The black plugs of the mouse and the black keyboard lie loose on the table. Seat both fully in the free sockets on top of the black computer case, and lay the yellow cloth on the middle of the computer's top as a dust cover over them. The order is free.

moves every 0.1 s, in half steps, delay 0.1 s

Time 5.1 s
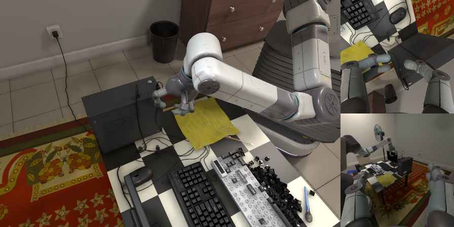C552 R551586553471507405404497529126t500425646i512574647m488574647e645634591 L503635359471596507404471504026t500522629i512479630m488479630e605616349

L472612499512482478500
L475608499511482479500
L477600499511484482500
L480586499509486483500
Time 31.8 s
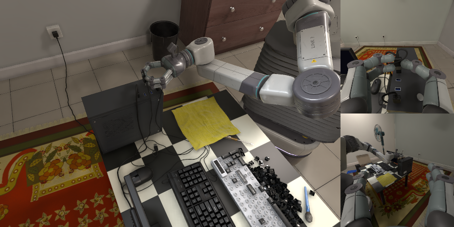C552 R551586553471507404404497529126t500425646i512574647m488574647e645634591 L484625383415516449450510586010t500515630i512487630m488489632e595598344

hold
hold
L496520496501504501500
L495534494501508501500
L496542493501508501500
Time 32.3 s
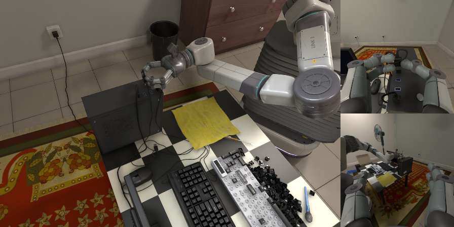C552 R551586553471507404404497529126t500425646i512574647m488574647e645634591 L484626383415515450451510587010t500515630i512487630m488489632e596598344

L496540496
L497536500
L496528501500502500500
L497518500
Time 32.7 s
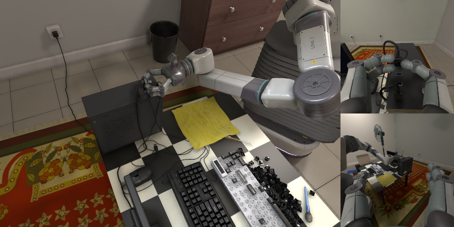C552 R551586553471507404404497529126t500425646i512574647m488574647e645634591 L483634382413515453454509588010t500515630i512487630m488489632e596598344

L499508499
hold
hold
hold
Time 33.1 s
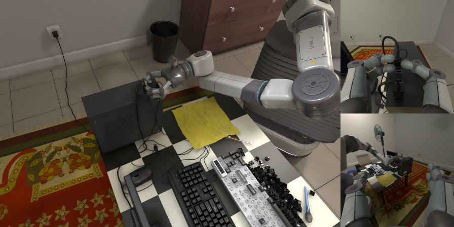C552 R551586553471507404404497529126t500425646i512574647m488574647e645634591 L483636382413515454455509589010t500515630i512487630m488489632e596598344

L497506500
L499508501
L499510501
L497510500
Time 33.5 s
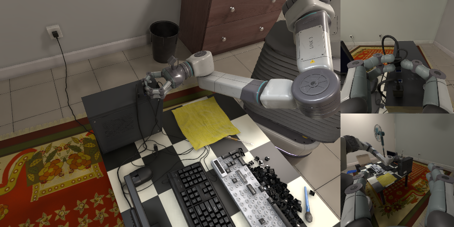C552 R551586553471507404404497529126t500425646i512574647m488574647e645634591 L484636382413515454455509589010t500515630i512487630m488489632e595598344

L497510500
L497510500
L497508500
L497508500501500499500
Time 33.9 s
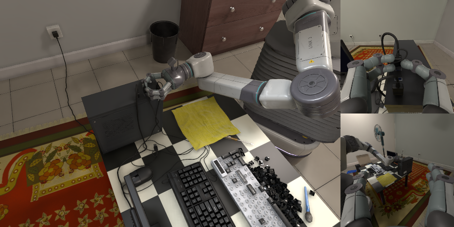C552 R551586553471507404404497529126t500425646i512574647m488574647e645634591 L483637382413515454455509589010t500515630i512487630m488489632e595598344

L497508500
L497508500
L497510500
L497510500
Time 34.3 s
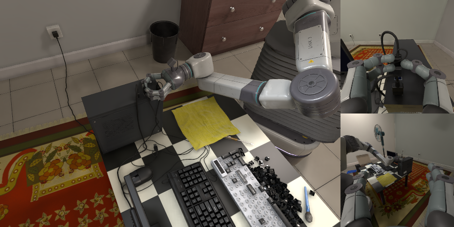C552 R551586553471507404404497529126t500425646i512574647m488574647e645634591 L483638382413515454455509589010t500515630i512487630m488489632e594598344

L499510499t500491495
L499512499t500490494i500506497m500509495
L499512499t500489494i500507497m500510495
L497504500t500489493i500508496
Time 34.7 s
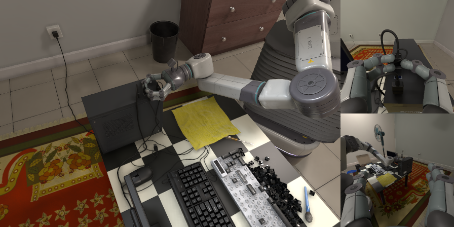C552 R551586553471507404404497529126t500425646i512574647m488574647e645634591 L483639382413515454455508589010t500515630i512487630m488489632e594598345

hold
hold
hold
hold
hold
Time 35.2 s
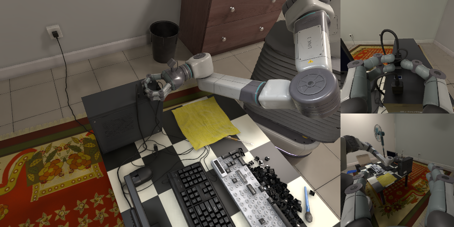C552 R551586553471507404404497529126t500425646i512574647m488574647e645634591 L483639382413516454455509589010t500515630i512487630m488489632e594598345

Lt500490494i500506497m500509495
Lt500492496i500505498m500508496
hold
Lt500492495
hold
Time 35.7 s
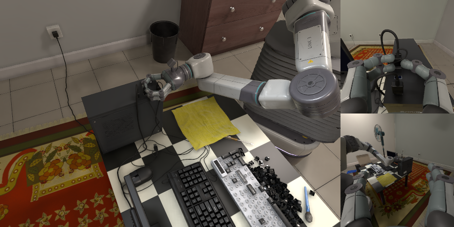C552 R551586553471507404404497529126t500425646i512574647m488574647e645634591 L483639382413515454455509589010t500515630i512487631m488489632e594598345

hold
L499508499497498500500
L499510499
L499512499t500491495i500506497
L499514499t500490494m500509495
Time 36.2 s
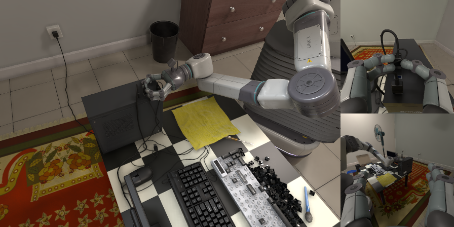C552 R551586553471507404404497529126t500425646i512574647m488574647e645634591 L484639382413514453454510588010t500515630i512487631m488489632e593598345

Li500507496m500510494
L497514497t500489493i500508496
hold
hold
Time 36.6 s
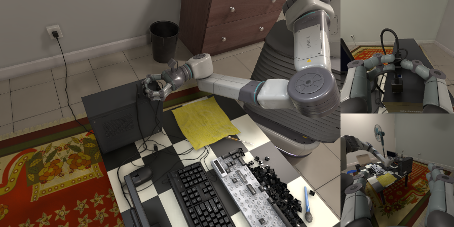C552 R551586553471507404404497529126t500425646i512574647m488574647e645634591 L484639382413514453454509588010t500515630i512487630m488489632e593598345

hold
L499508499t500490494i500507497m500510495
L499504499500498500500t500495496i500502498m500504497
Lt500502499i500496500m500495499
Lt500506500i500493500m500491499
Lt500507500i500493500m500491499
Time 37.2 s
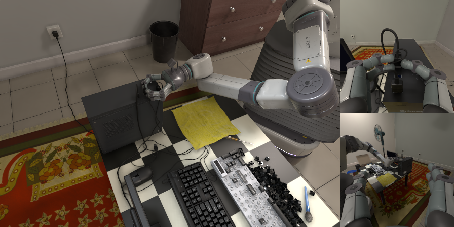C552 R551586553471507404404497529126t500425646i512574647m488574647e645634591 L484639382413514452453509588013t500516630i512485630m488487631e593598345

Lt500505500m500491500
Lt500502500
L497502500i500500501m500499500
Lt500499500m500501500
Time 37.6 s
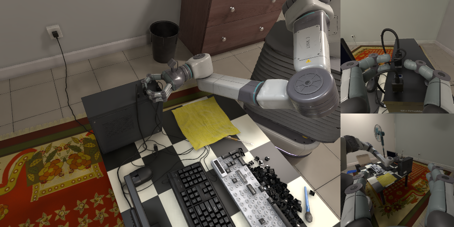C552 R551586553471507404404497529126t500425646i512574647m488574647e645634591 L484639382413514452453509588026t500522630i512479630m488478630e593598345

Lm500502500
hold
L493504498506502497500
L490500495512502495500
L489498494513502493500
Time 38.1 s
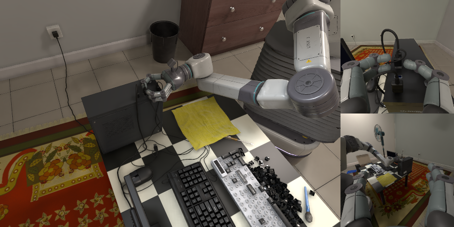C552 R551586553471507404404497529126t500425646i512574647m488574647e645634591 L483639382413515453454508588024t500521630i512480631m488480630e593598345

L487500495512504495500
L489502497510502496500
L492502497509502498500
hold
